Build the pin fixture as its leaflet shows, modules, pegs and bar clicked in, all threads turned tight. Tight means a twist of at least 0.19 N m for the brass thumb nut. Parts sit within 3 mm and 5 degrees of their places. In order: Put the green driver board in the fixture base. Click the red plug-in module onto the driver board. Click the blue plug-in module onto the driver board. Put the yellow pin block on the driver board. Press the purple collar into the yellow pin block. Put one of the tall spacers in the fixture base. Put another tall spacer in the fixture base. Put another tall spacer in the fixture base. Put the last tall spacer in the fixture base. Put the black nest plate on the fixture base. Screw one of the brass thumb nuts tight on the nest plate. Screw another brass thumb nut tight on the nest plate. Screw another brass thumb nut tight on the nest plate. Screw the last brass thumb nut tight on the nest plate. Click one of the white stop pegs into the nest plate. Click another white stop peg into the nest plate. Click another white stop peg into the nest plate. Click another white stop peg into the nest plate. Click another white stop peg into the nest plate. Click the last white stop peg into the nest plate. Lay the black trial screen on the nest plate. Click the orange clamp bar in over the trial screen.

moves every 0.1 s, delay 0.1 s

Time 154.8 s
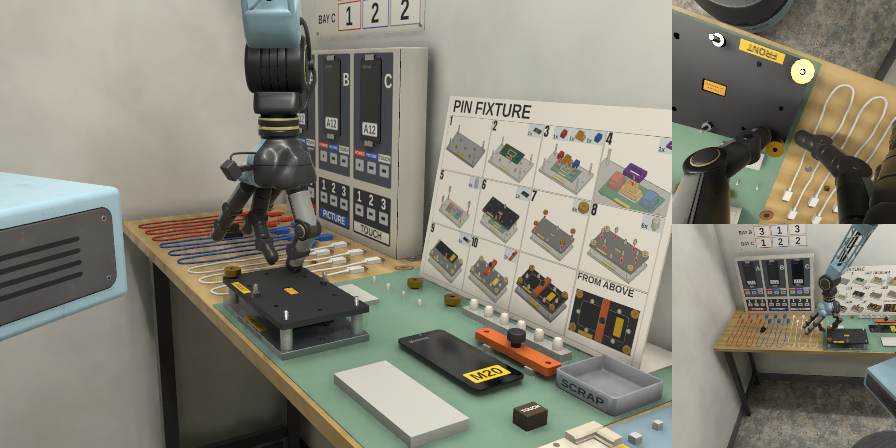C514 R485571492500600500431500572027t500473676i530624657m500523678r470624657e477406428

R522500492t500501500
R516500511
R509500515
Rm500495499
R505500500m500493499
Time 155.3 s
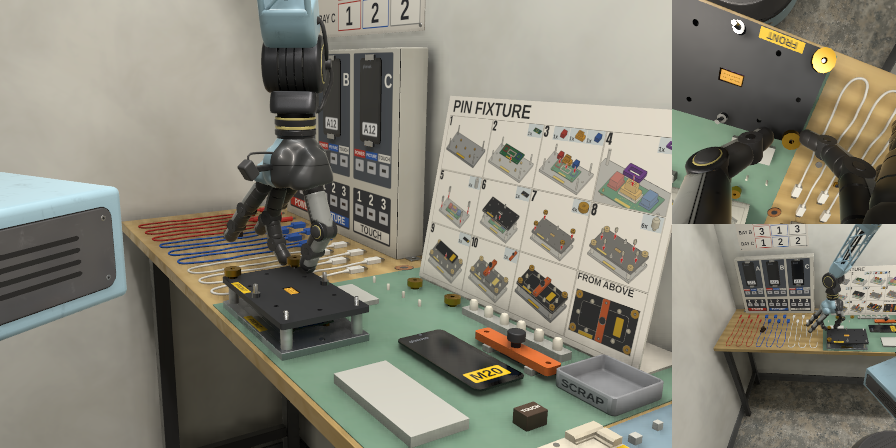C514 R492571491500600500430500572031t500475676i530624657m500529679r470624657e481407426

Rm500490498
R504501500m500488498
R512500504m500487497
R517500510m500485497
R505501518m500483496
